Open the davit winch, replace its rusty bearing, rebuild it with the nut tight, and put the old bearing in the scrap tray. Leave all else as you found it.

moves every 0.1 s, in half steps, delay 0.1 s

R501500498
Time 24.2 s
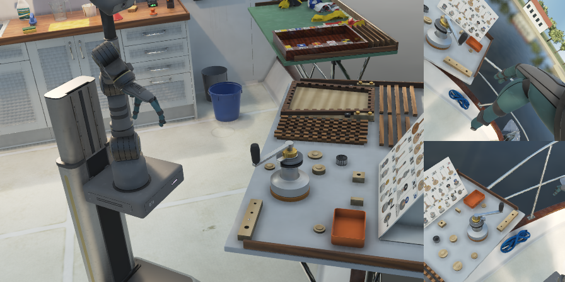C529 R442655576500600500587500451081t513490603i518589604m503590605e404653649

R501494498
R501482498e500484500
R501466498e500466500
R503448499e501450498
R503436499e501446494
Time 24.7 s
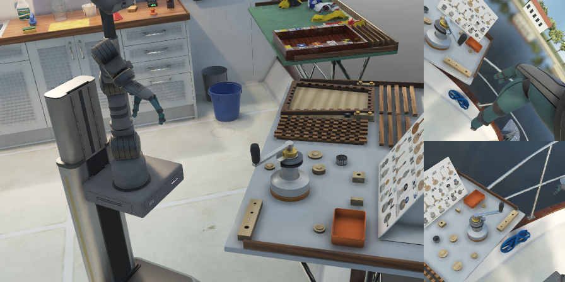C529 R442653576500600500587500451081t513490603i518589604m503590605e404651648

R501434498e501446492
R501438498e501446494
R501444498e500446500
R501446498e499444502
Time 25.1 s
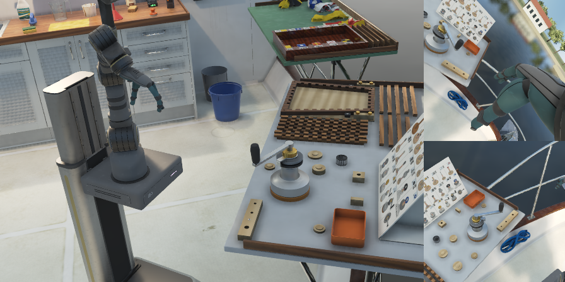C529 R442643576500600500587500451081t513490603i518589604m503590605e404642647

R501448498e498444504
R501456498e498444510
R502470501e500456511
hold
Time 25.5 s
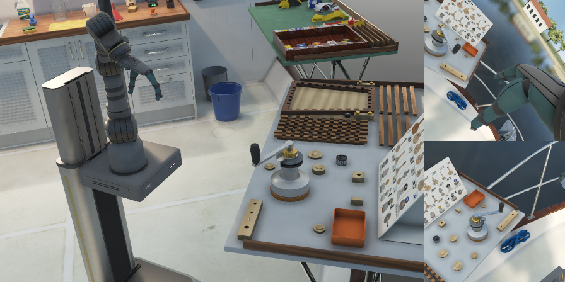C529 R442634576500600500587500451081t513490603i518589604m503590605e404633648

R501496498
hold
hold
hold
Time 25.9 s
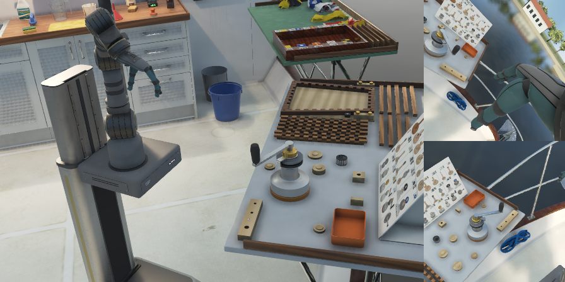C529 R442632576500600500587500451081t513490603i518589604m503590605e404630649

hold
B504497503
B513491510
B525482519
B536474527
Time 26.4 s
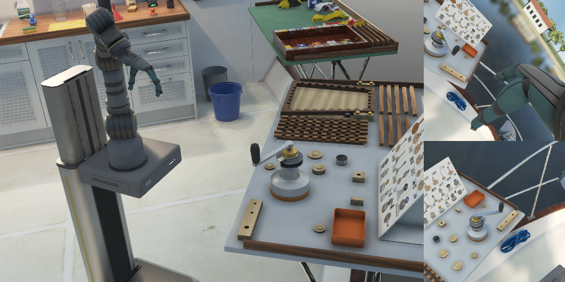C529 R443632576500600500587500451081t513490603i518589604m503590605e405630647

B545468533
B551464538
B554462541
B554462541
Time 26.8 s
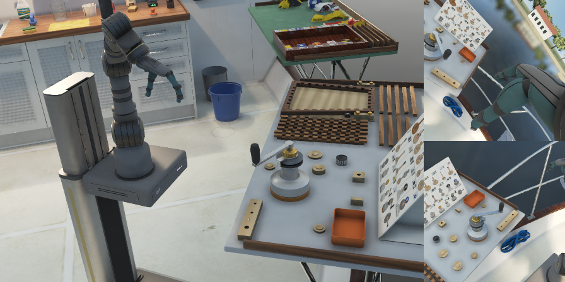C529 R460632561500600500591500459081t513490603i518589604m503590605e415630630

B550465538
B543470532
B533476525
R496496509 B522484517
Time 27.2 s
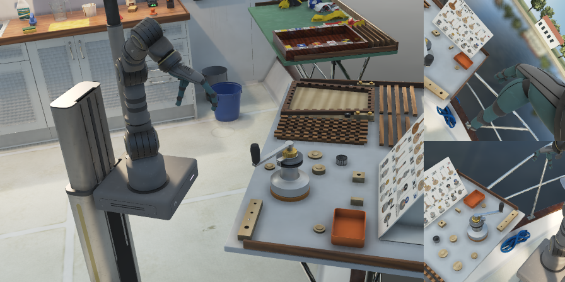C529 R481633546500600500595500469081t513490603i518589604m503590605e429630611

hold
hold
hold
hold
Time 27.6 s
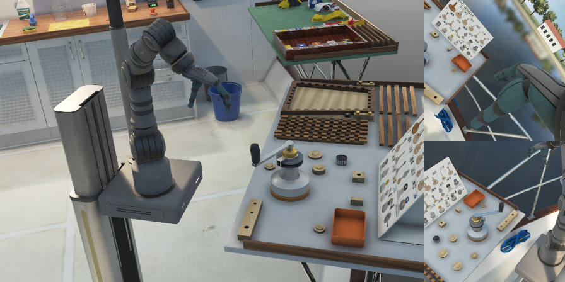C529 R487632543500600500596500472081t513490603i518589604m503590605e434630606

hold
hold
hold
hold
